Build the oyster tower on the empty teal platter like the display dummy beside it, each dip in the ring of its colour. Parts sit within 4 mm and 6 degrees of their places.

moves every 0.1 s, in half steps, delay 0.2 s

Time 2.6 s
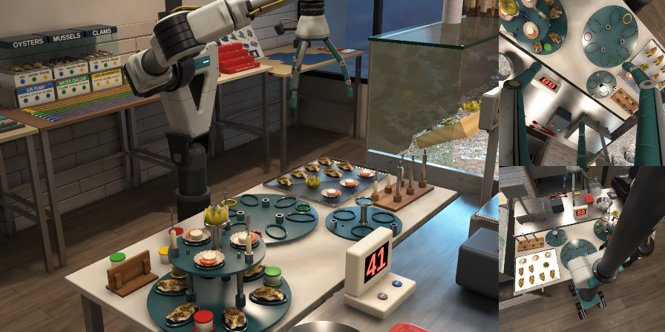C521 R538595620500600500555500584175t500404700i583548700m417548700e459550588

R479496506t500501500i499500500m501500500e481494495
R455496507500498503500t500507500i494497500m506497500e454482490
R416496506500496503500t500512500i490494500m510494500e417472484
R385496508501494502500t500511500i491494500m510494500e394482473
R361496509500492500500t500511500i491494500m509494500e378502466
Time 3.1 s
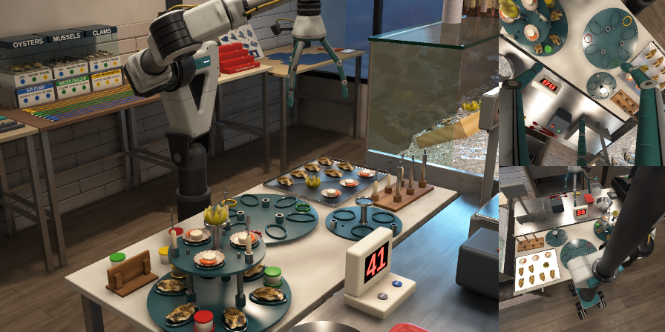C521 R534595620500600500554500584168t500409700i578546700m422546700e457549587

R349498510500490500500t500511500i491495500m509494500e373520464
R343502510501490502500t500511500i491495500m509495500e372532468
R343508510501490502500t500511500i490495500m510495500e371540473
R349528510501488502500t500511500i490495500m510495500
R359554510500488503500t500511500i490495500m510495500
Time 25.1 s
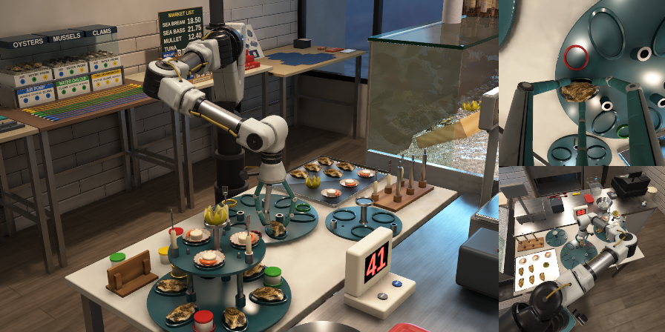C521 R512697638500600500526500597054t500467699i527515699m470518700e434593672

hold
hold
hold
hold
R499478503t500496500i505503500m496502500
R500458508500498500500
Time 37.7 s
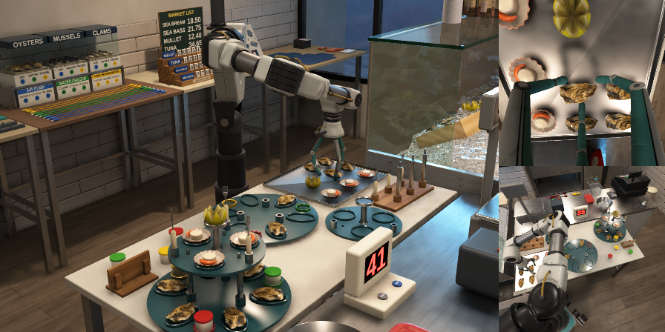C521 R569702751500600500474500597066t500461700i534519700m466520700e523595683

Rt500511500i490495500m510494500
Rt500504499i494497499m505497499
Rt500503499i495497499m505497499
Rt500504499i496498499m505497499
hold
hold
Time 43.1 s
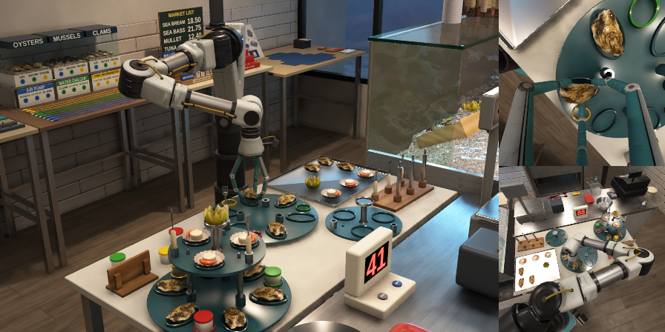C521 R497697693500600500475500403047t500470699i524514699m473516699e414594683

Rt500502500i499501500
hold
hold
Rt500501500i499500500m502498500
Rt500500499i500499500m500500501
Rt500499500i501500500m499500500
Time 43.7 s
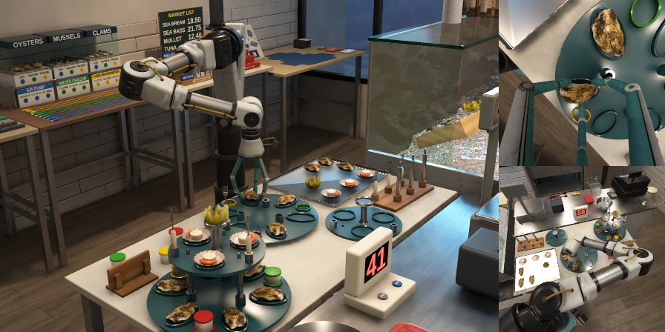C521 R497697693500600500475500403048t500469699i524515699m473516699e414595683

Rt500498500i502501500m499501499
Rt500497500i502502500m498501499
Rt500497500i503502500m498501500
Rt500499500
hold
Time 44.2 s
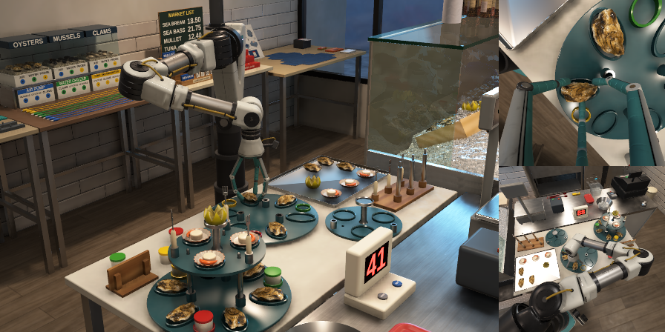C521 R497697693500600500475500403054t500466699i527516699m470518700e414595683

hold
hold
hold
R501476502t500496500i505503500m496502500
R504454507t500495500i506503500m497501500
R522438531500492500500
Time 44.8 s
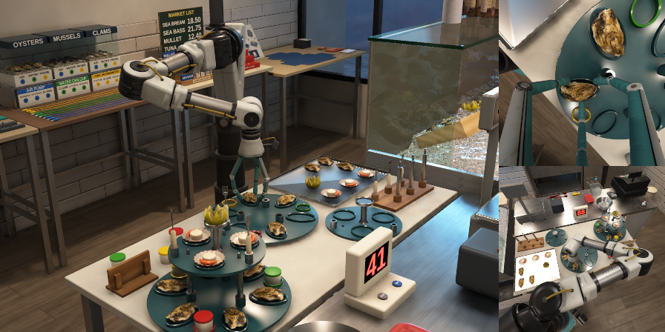C521 R497697693500600500475500403056t500466699i528517699m469518700e414595683

R545438564500482500500e544498472
R574454596500470500500e597498443
R591474616500464500500e646494425
R599490629500460500500e691484422
R600498634501458502500e720482432
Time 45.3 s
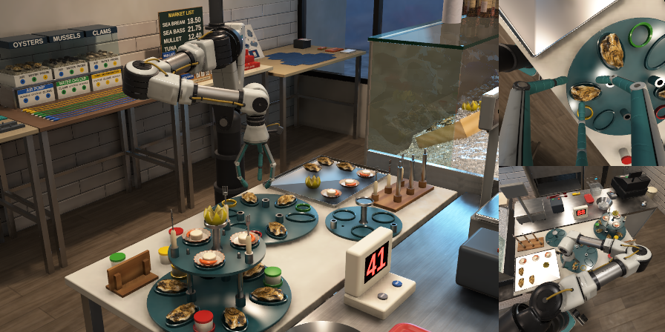C521 R503687702501600500483500401065t500461699i534520699m466519700e420594679

R603498637500456500500e741478452
R602500638500454500500e747478480
R602498638500454500500e743478508
R599498637502454499500e728480534
R599498637502456499500
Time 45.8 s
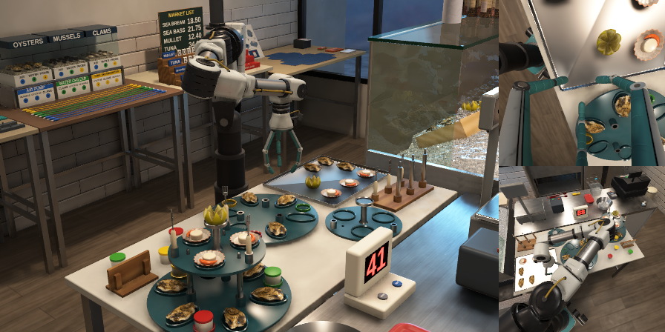C521 R525686729500600499514499401065t500461699i534520699m466519700e469590666

R599500635502458499500
R592512626502462499500
R582526615501466497500
R557540581501474497500
R532544549501484497500e549522535
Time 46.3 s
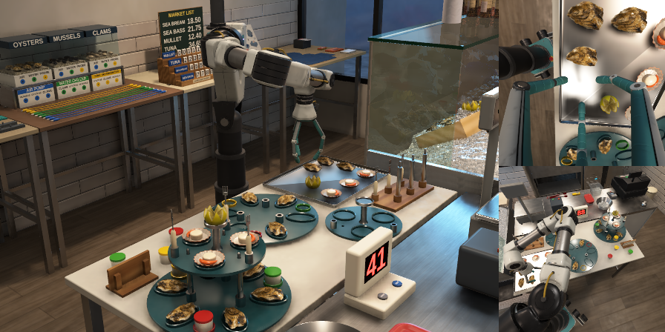C521 R546687757499600499544500410066t500461699i534520699m466519700e517588679

R510534520
hold
hold
R499500503500498500500
hold
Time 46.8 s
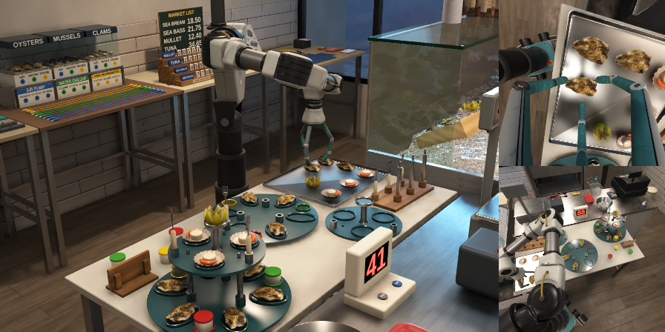C521 R554695768500600500555500416066t500461699i534520699m466519700e530592688

R499498503
hold
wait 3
R497498503
hold
hold
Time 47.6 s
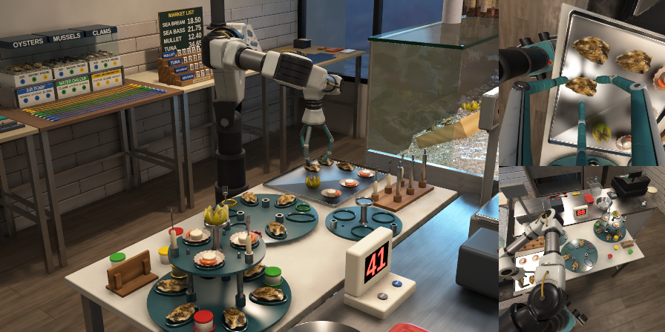C521 R554695767500600500555500417066t500461699i534520699m466519700e530592688

hold
R495512506500498500500
R493526511500494500500
R492538509
R496540508
R497528503
R499514503
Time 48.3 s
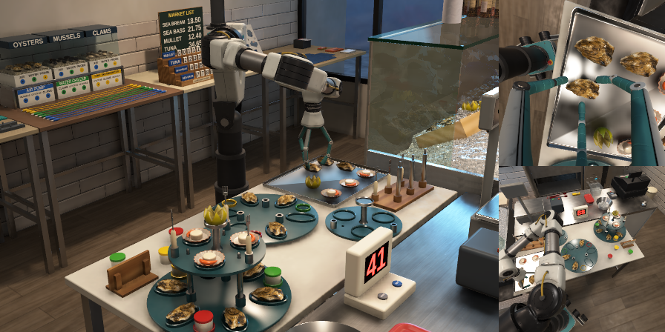C521 R553698768500600500557500418066t500461699i534520699m466519700e531594689

hold
hold
hold
Rt500505501i495497500m505497500
Rt500510501i490494500m510495500
Rt500503500i495497500m505497499
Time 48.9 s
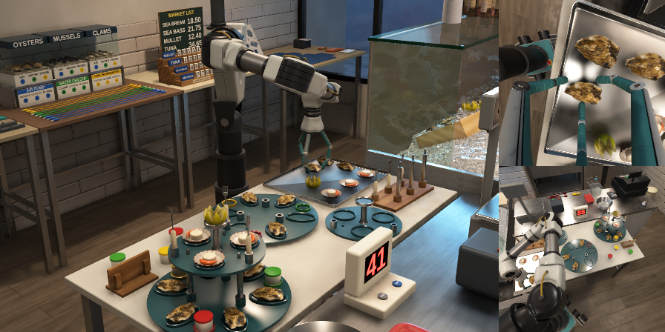C521 R553702768500600500558500418066t500461699i534520699m466519700e531597689

Rt500504499i495497499m506497499
Rt500504499i495497499m506497499
hold
hold
hold
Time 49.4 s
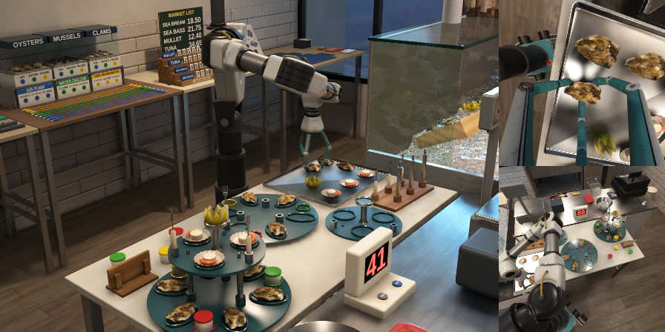C521 R553702768500600500558500418048t500470699i527514699m474515699e531597689

Ri495499499
hold
R499486503
R499468503499502498500
R489442491499516498500
R472420471500538500500
R448416441500558500500e407454430
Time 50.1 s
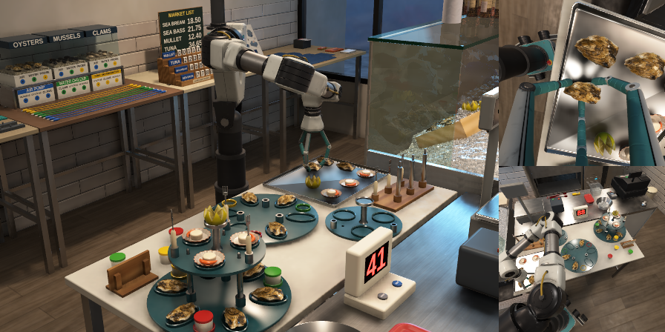C521 R553701768500600500557500418046t500471699i526514699m474514700e531596689

R426432410500574500500i495500500
R409456390500586500500
R402476380500592500500
R399488377498598501500i496499499
R399496377499600503500
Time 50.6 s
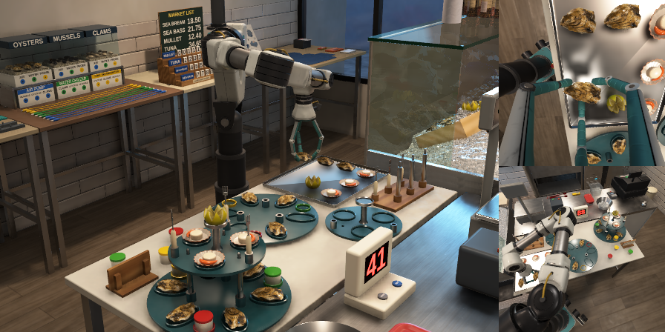C521 R542686755501600500519500402046t500471699i526514700m474514700e511589675

R399498378499602503500
R399498378499604503500
R399498378498606501500
R399498378498606501500e255514560
R399498378498606501500e272518581
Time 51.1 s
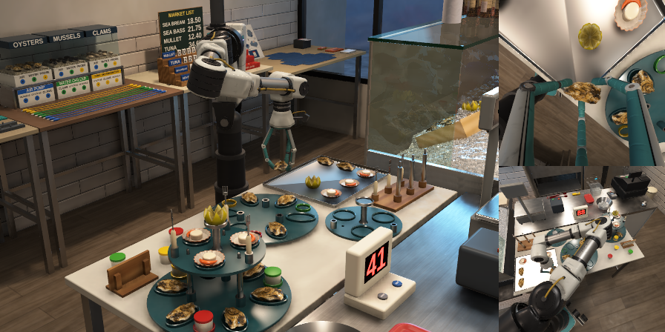C521 R521685728500600501448501414046t500471699i526514700m474514700e461591666

R399498378498604501500e298520596
R399498376498602501500e327518604
R399498376498600501500e354512604
R399496376498596501500e382506598
R399498376500592500500m506498499e408504587
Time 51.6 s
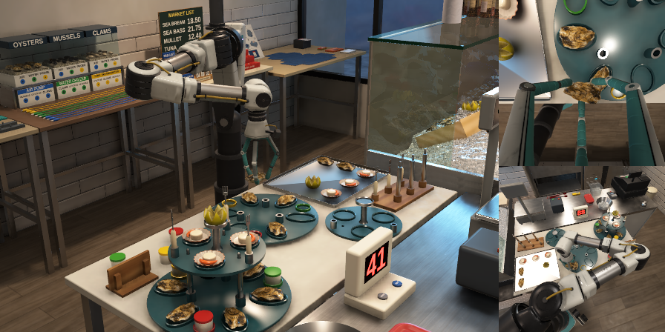C521 R500685701500600500403500475046t500471699i526514700m474514700e415595682

R407508382498586501500e435508568
R417526396498578501500e459512549
R441542424498558501500m505499499e477514528
R466552458498534501500e495518510
R487544485m505498499
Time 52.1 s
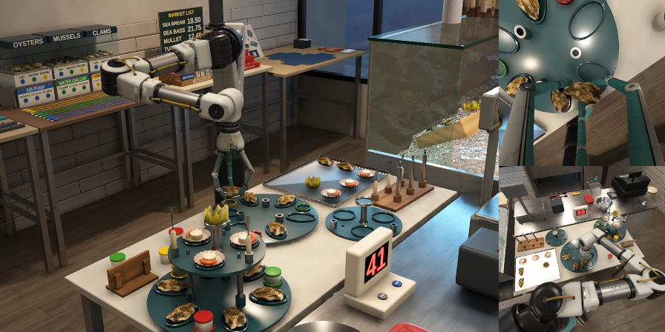C521 R480687675501600500409500541046t500471699i526514700m474514700e396597699

R497526499
hold
hold
hold
hold
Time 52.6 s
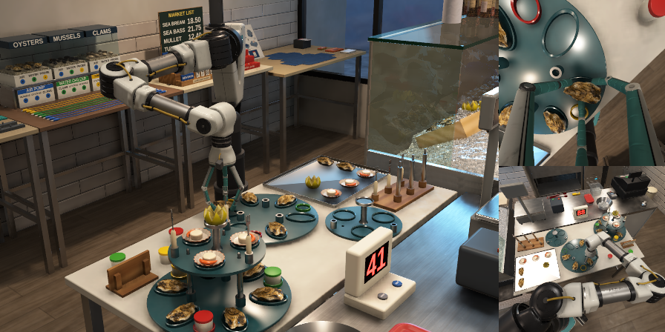C521 R475695669500600500416500554046t500471699i526514700m474515700e394599701

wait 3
R503498501
R504498501
hold
hold
R503496503
hold
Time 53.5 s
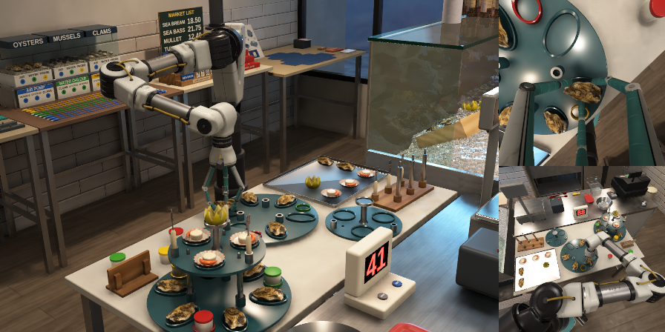C521 R476695669500600500416501554046t500471699i526514700m474515700e395599700

Ri495499499
hold
R503502501500496500500
R503512501500492500500
R503514503501490502500
R503510503
hold
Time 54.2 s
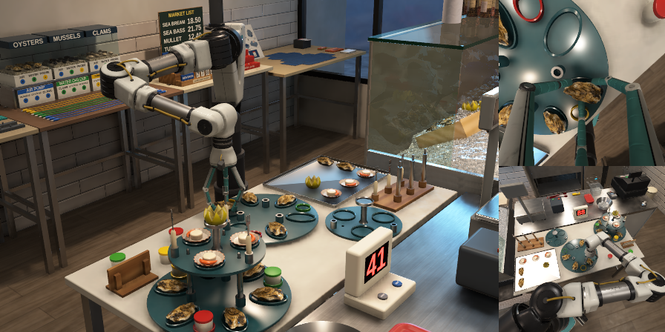C521 R476696669500600500414501552046t500471699i526514700m474514700e395599700

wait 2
Ri497499499m504499499
Rt500501500i499500500m501500500
Rt500499500i501500500m499500500
Rt500498500i501501500m499501500
Rt500497500i502501500m499501500
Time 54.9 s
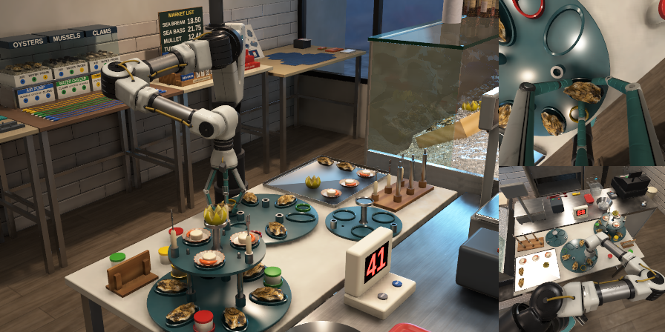C521 R476697669500600500413500550047t500471699i527514700m473515700e396598699

Rt500497500i502502500m498501500
Rt500497500i503502500m497502500
hold
hold
Rt500499500
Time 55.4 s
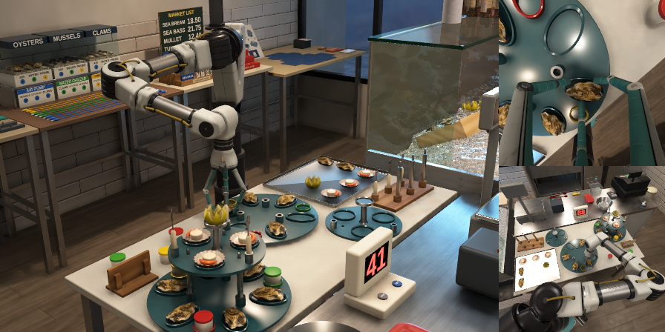C521 R476697669500600500413500550056t500467699i530516700m470517700e396598699

Ri500501500
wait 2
R501498502500488500500t500504501i495498500m505497500
R501498504500478500500e500502500
R499498504500468500500t500505500i495497500m505497500
R499498504500468500500t500502499i498499499m503499499
R499498504500476500500t500503499i496497499m505498499
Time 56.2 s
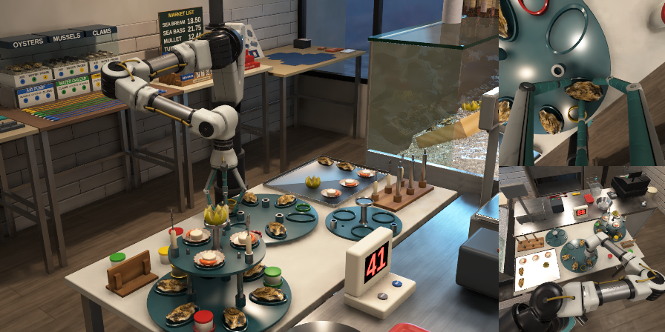C521 R476697669500600500410500543050t500469700i527516700m472515700e396598699

Ri496498499m505499499
Rm505499499
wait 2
R501498502500502500500
R501498502500510500500
R503498501500520500500
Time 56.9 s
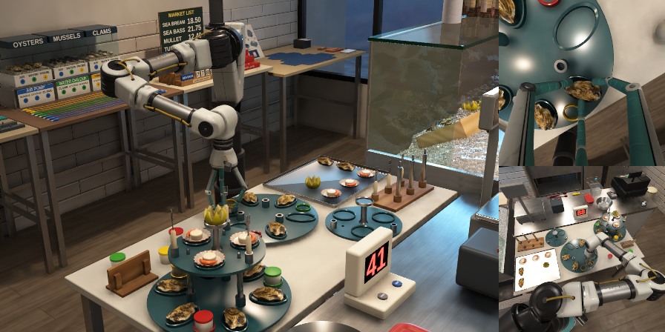C521 R476697670500600500405500531046t500472699i526515699m474514699e396597699

R503498501500526500500e499514503
R502498499500528500500
R500498500500520500500
hold
hold
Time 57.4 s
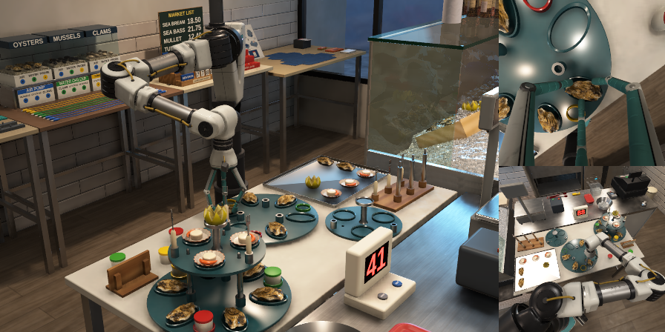C521 R476697670500600500410500543046t500472699i527514699m474514699e396599700

hold
hold
R503498503t500498500i498501499m502500499
Rt500495500i501502500m498502500
Rt500493500i504504500m496503500
Rm496503500
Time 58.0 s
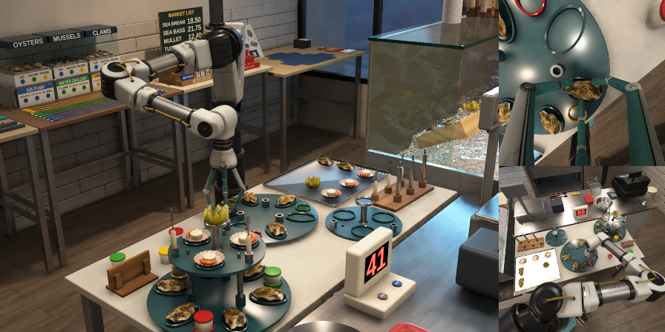C521 R476697669500600500412500547046t500472699i527514699m474514699e395599700

R501498502
hold
hold
R501478502t500496500i503502500m497502500
R506456506i504502500
R527438525500506500500m497502500
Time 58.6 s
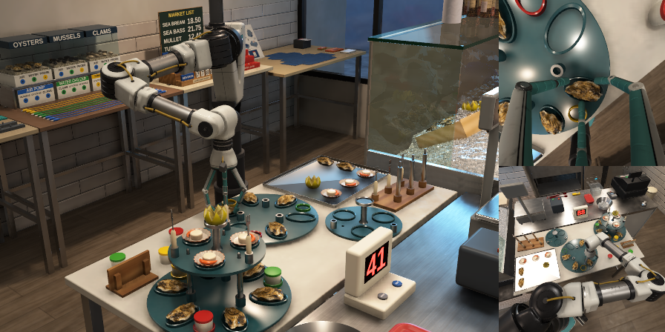C521 R476697669500600500412500547058t500465699i530518699m469517699e396599700

R555436550500514500500e516498478
R584454576500520500500e545510455
R607476595500524500500e571514432
R619490606500526500500e595508414
R622498611500528500500e617502405
